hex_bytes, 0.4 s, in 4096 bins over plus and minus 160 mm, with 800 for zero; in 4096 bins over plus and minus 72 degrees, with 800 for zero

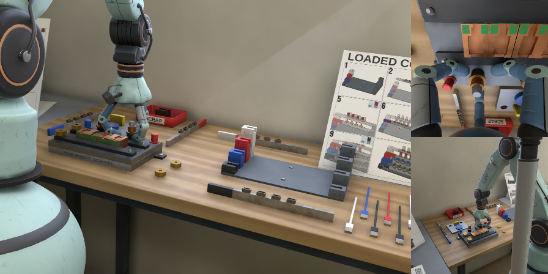R -153 348 1027, 2 100 0, -61 1 79, 38, tips 0 -27 132, 25 15 132, -23 13 132. Base. Camera 381, 2 31 95, 100 -7 0

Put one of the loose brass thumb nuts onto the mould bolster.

7F27F45337EF8187FFBD38008008007CC7E27FA800800800800800800
